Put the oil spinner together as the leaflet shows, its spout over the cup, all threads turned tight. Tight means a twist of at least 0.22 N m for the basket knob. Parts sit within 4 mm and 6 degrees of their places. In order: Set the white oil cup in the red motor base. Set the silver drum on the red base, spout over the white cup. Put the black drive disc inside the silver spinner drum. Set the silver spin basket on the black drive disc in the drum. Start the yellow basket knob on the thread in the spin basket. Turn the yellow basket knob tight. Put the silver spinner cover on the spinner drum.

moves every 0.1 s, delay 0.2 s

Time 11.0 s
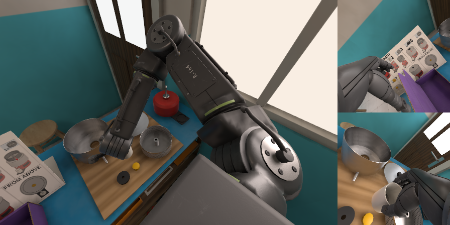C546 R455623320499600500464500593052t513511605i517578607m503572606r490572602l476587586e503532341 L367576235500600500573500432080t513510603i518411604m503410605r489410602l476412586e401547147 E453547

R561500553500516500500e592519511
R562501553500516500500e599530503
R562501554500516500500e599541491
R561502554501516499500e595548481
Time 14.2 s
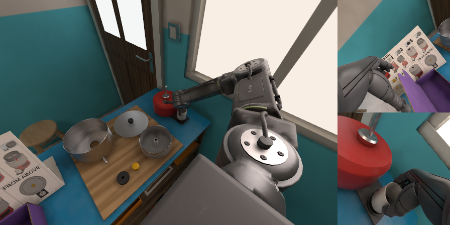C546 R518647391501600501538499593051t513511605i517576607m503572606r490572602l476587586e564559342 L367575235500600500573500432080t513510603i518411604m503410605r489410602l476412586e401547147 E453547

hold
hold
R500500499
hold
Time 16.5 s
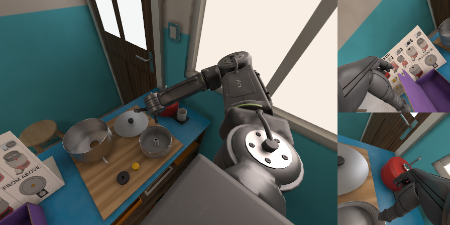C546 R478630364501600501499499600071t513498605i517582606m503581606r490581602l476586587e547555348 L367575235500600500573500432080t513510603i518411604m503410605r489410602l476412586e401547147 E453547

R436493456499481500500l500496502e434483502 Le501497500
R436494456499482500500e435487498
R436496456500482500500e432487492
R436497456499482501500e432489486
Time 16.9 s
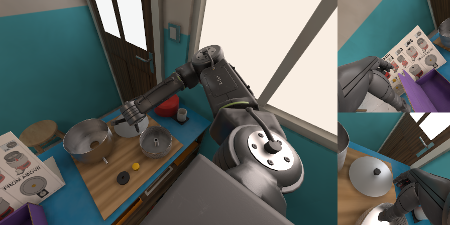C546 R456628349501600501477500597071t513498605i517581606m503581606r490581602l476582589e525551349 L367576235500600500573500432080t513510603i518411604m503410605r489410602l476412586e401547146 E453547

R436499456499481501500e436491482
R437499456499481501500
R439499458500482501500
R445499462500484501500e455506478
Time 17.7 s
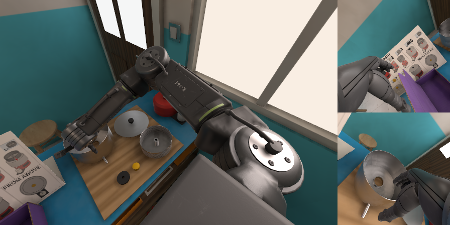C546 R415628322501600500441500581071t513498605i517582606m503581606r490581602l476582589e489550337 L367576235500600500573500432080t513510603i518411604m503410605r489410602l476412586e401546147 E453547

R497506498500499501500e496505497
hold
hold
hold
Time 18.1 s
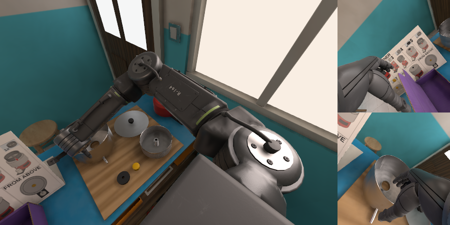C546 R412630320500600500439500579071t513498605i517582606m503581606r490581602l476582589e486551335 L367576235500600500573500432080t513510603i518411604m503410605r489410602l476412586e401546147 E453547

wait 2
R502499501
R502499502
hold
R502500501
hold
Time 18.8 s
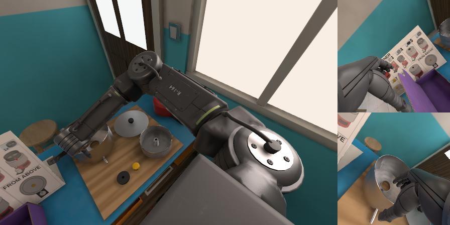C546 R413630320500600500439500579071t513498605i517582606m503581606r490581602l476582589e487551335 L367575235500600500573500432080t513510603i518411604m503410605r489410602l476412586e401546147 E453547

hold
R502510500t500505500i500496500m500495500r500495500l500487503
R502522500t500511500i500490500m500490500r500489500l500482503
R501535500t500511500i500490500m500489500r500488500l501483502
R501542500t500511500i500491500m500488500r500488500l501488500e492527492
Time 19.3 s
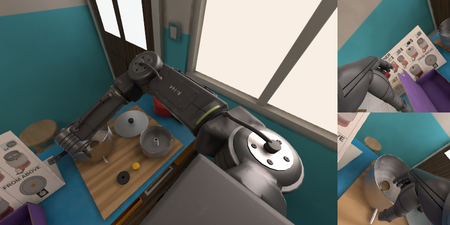C546 R413632320500600500439500579066t513500605i517579606m503579606r490579602l476575591e486553335 L367575235500600500573500432080t513510603i518411604m503410605r489410602l476412586e401546147 E453547

R501541500t500510500i500490500m500488500r500488500l500491500
R502537499t500510500i500490500m500487500r500488500l500496500e497528493
R502528499t500510500i500489500m500488500r500489500l500496500e500527495
R502520500t500510500m500494500r500495500e503523497
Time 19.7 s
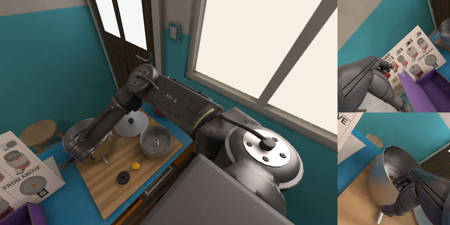C546 R413646320501600500439501579039t513514605i517566606m503564606r490563602l477558592e484563332 L367575235500600500573500432080t513510603i518411604m503410605r489410602l476412586e401546147 E453547

R502511500t500504499i501493499m500496499r500496500
Rt500502499i500497499
Rt500507498i500494499m500496499
R501501500t500501500i500498500m500499500
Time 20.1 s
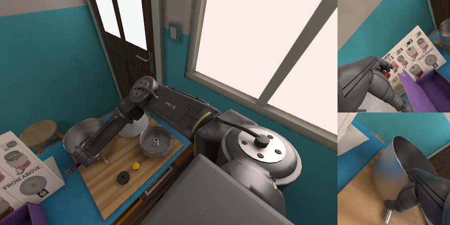C546 R413653320500600500439500579020t513523604i518556605m503555605r490555602l477556592e485569332 L367576235500600500573500432080t513510603i518411604m503410605r489410602l476412586e401546147 E453547

Rt500505499i500497500m500499500
Rt501516494i500491497m500496498
R502501500t500502501i500496500m500496500r500495500l500495500
R502502500i500498501
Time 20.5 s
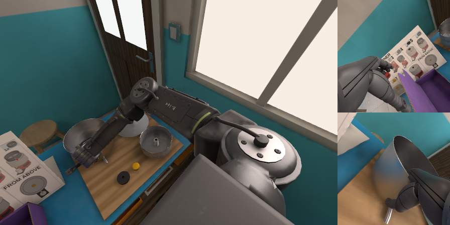C546 R412653321501600500439500579013t513527603i517553605m503553605r490554602l477556592e485569332 L367576235500600500573500432080t513510603i518411604m503410605r489410602l476412586e401546147 E453547

Rt499490503i500505501m500498501r500494500l500495500
Rm500496500r500494500l500494500
R502502499m500496500r500494500l500494500
Rm500496500r500494500l501494500
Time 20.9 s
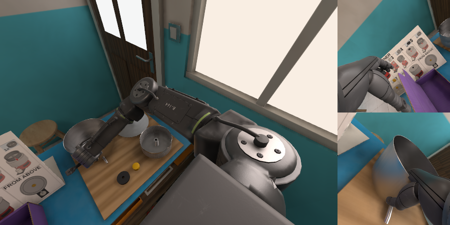C546 R412653321501600500439500579010t513527604i517551605m503549605r490549602l476550592e485569332 L367576235500600500573500432080t513510603i518411604m503410605r489410602l476412586e401546147 E453547

R502502499i500502500m500496500r500498499l501499499
Rt501512497i500496499m500498499r500500499l501500499
Rt504529488i499487495m501494496
Rt506540476i499479491m501491494r500498499l501498500
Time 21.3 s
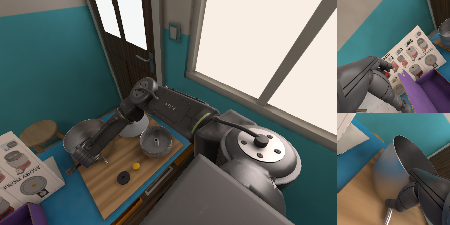C546 R413653321501600500439500579012t512524604i518553605m503544605r489544603l476546592e485569331 L367576235500600500573500432080t513510603i518411604m503410605r489410602l476412586e401546147 E453547

Rt506535476i499482491m501489493r501495498
Rt505533477i499485493m500487493r501494497l501497499
Rr501494497l500497499
Rt505533477
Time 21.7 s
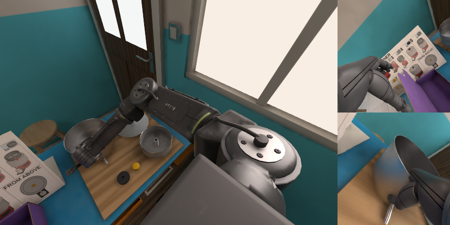C546 R413653321501600500438501579000t514535602i519545602m503544604r490544602l477546592e485569332 L367576235500600500573500432080t513510603i518411604m503410605r489410602l476412586e401546147 E453547

R502499500i497485492r501496498
R502488500
R502474501
R506457504
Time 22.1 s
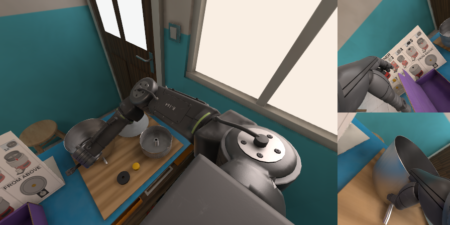C546 R413653320501600500438501579000t515535602i518545603m504543604r490543601l477545592e485569332 L367576235500600500573500432080t513510603i518411604m503410605r489410602l476412586e401546147 E453547

R512445508501500501500e514464516
R519437513t503535476r500498499e523460520
R525436518503499501500r500499500e530458521 Le500498501
R529438522e536460520
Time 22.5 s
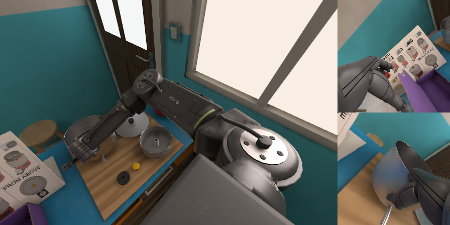C547 R415639322501600499438501579000t515534602i517544602m504542604r490541600l477543591e491558337 L368576235500600500573500432080t513510603i518411604m503410605r489410602l476412586e402547146 E453547

R531439523503499502500l501499500e541461518
R532440524503499502500r500498499e543465515
R533442525503498501500e546468512 Le497502502
R537447528503498501500e551472510
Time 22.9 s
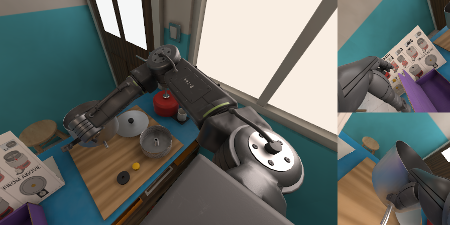C547 R424619329499600500438499578000t515534602i517544602m504542604r490541601l478543591e504545344 L367575235500600500573500432080t513510603i518411604m503410605r489410602l476412586e402546146 E453547

R541453531503499501500e556478508
R546461534504499501500t502535476e561486506
R550470537504499501500e564494503
R552479540e566501500
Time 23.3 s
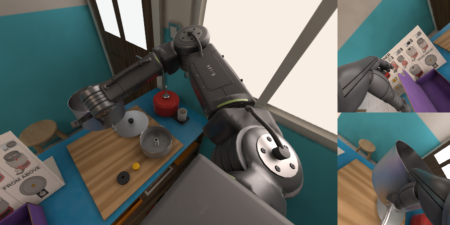C547 R437602339499600502436498577000t515534602i517544602m504542604r490541601l478543591e524537347 L367575235500600500573500432080t513510603i518411604m503410605r489410602l476412586e401547146 E453547

R554487541503499501500r500499500e567507496
R554492541503499502500e566514492
R555496541504499502500e564519488
R554497540e561520484
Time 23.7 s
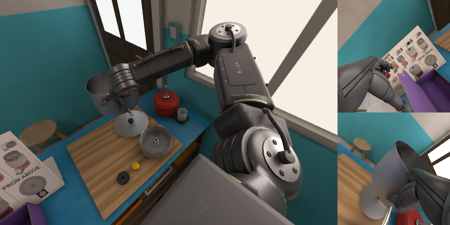C547 R454596353498600504435496576000t515534602i517544602m504542604r490541601l478543591e547539346 L367575235500600500573500432080t513510603i518411604m503410605r489410602l476412586e401547146 E453547

R555498540504499501500
R554498540
R554497541503499501500
R554497541503499501500
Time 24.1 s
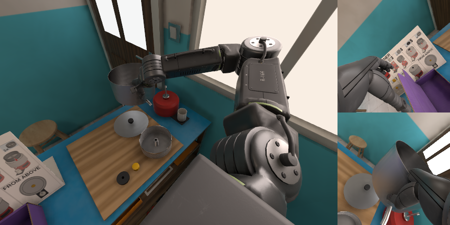C547 R472596367497600506434494575000t515534602i517544602m504542604r490541601l478543591e567546340 L367575235500600500573500432080t513510603i518411604m503410605r489410602l476412586e401547146 E453547

R554497540504499501500
R552498539504498501500
R550499537504498502500
R544502532t501535476m500490494r500498499l501499499
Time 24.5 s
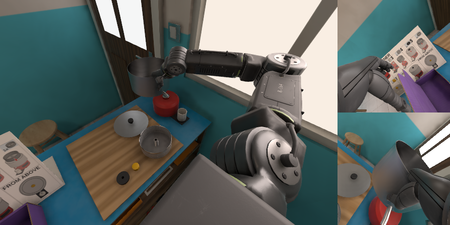C547 R491596382496600507433492574000t515534602i517544602m504542604r490541601l478543591e579554332 L367575235500600500573500432080t513510603i518411604m503410605r489410602l476412586e401547146 E453547

R535505525
R522510515503500501500
R510512506
R503509500
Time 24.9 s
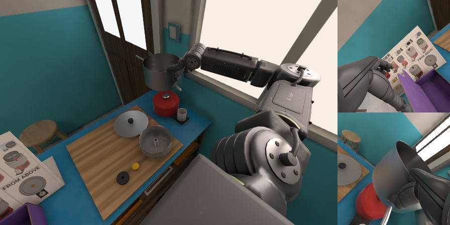C547 R505598393495600508432491573000t514534602i517544602m504542604r490541601l479543591e584556328 L367575235500600500573500432080t513510603i518411604m503410605r489410602l476412586e400547146 E453547

R500503498
hold
R500497498503500501500
hold
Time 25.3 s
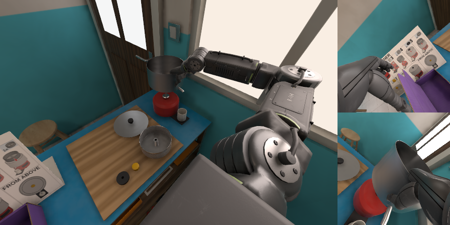C547 R506602394495600508432491573000t514534602i517544602m505542604r490541601l479543591e584557328 L367575235500600500573500432080t513510603i518411604m503410605r489410602l476412586e400547146 E453547

R501497498503500501500
hold
R500497498503500502500
hold
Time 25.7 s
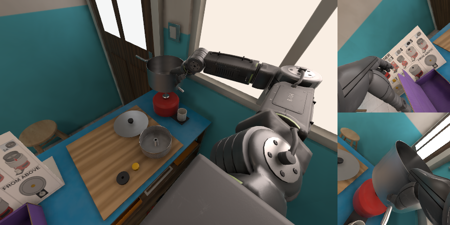C547 R506602394495599509432490573000t514534602i517544602m505542604r490541601l479543591e584557328 L367575235500600500573500432080t513510603i518411604m503410605r489410602l476412586e400547146 E453547

hold
hold
R502499499501498500500
R502505500501496500500
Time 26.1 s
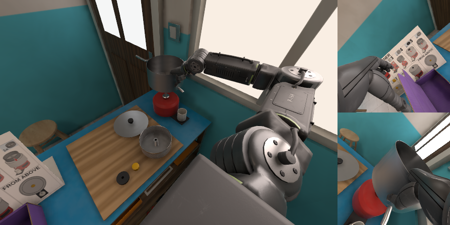C547 R506602394494599510432489573000t514534602i517544602m505542604r490541601l479543591e584557328 L367575235500600500573500432080t513510603i518411604m503410605r489410602l476412586e400547146 E453547

R502518500500496500500t500535476l499500500
R502530499501497500500
R502539498501498500500
R501541498
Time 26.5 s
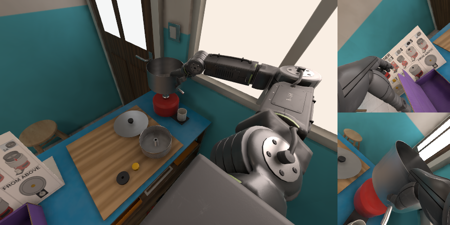C547 R506608395495600508429491570000t514534602i517544602m505542604r490541601l478543591e584556329 L367575235500600500573500432080t513510603i518411604m503410605r489410602l476412586e400547146 E453547

R500537498
R501530498
R501521498
R501514498
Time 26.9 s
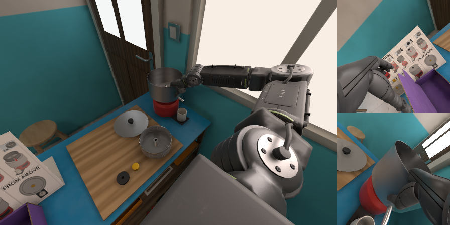C547 R507622395496600508428491569000t514534602i517544602m505542604r490541601l478543591e581556331 L367575235500600500573500432080t513510603i518411604m503410605r489410602l476412586e400547146 E453547

R501510498
R500509498
R500508499i499486493l501498500
R501507499
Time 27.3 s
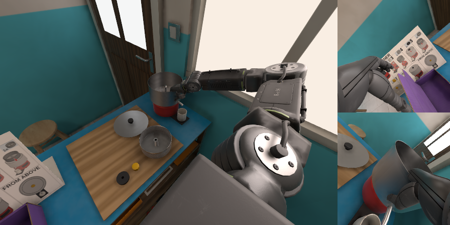C547 R507628394496600508428491569000t514534602i517544602m505542604r490541601l478544591e579556332 L367575235500600500573500432080t513510603i518411604m503410605r489410602l476412586e400547146 E453547

hold
R501500499
hold
hold
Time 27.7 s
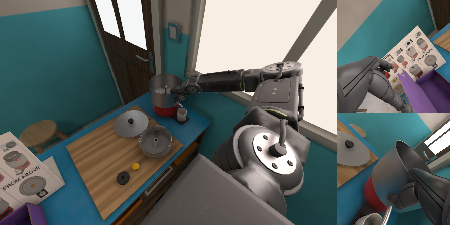C547 R507630394495600508428491569000t514534602i518544603m505542604r490541601l478543591e578556333 L367575235500600500573500432080t513510603i518411604m503410605r489410602l476412586e400547146 E453547

hold
R501500499500500500500t499520491i499493497m500495497r500499500l500499500
Rt500499500i500499500m500499500r500499500l500501500
R501499499i500501500m500501500r500501500
R501496499t500499500i500502500m500502500r500502500l500502500
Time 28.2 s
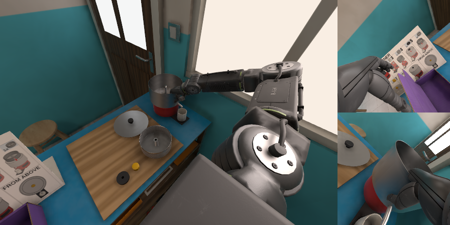C547 R506630395495600508428491569000t514533603i518545603m505542604r489541601l478543592e578556333 L367575235500600500573500432080t513510603i518411604m503410605r489410602l476412586e400547147 E453547

R501486499t499499499i500503500m500503500r500503500l500503500
R501472499t499499499i500503500m500503500r500504500l500503500
R501453499t499492500i500510501m500512500r500513500l499509500
R499441496t499483501i500517502m500517501r500518501l499517501
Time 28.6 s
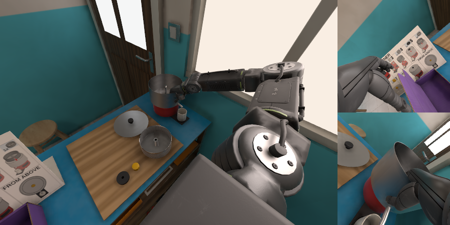C547 R506626395495600508429491569004t514530603i518547603m505545605r489544601l478546591e580556332 L367575235500600500573500432080t513510603i518411604m503410605r489410602l476412586e400547146 E453547

R490443482499498500500t499481502i500521502m499520501r500521501l499521501
R479453465499496500500t499481501i500522501m499520501r500520501l498522500
R468470449499494499500t500482501i500520500m499520500r500516501l500518498
R462483440499494499500t500482500i499518499m499519500r500517500l500515496
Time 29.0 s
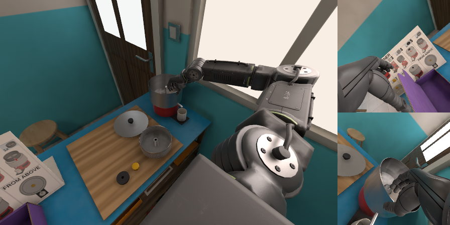C546 R503608390495600508427491568044t513512604i518569606m504566606r489566602l477568593e584556329 L367575235500600500573500432080t513510603i518411604m503410605r489410602l476412586e400547147 E453547

R460497436498493499500t500487500r500513499l501510496
R460506435498493499500i500504500m500507500r500510499l500507497
R460516436498493499500
R462525437498493499500
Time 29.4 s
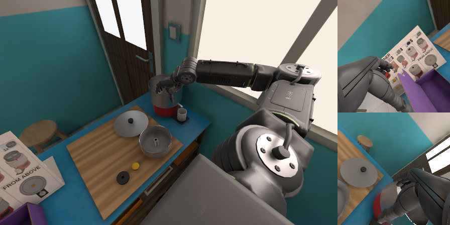C546 R490604369496600507422493563080t512494604i518587605m503584606r489584602l477583588e582555330 L367575235500600500573500432080t513510603i518411604m503410605r489410602l476412586e400547147 E453547

R463532440498493499500i500499500
R465537442498493499500e458498528
R465540443498492500500e450501528
R466541444498492500500e442504527
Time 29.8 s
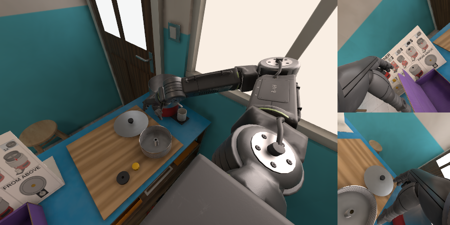C546 R477614349498600505418495556079t512493604i518585605m504585606r489586602l477585587e571554339 L367575235500600500573500432080t513510603i518411604m503410605r489410602l476412586e400547147 E453547

R467542444498493500500e438513524
R467542444498493499500e432521519
R467542444498493499500e430527513
R466541445498493499500e430532506
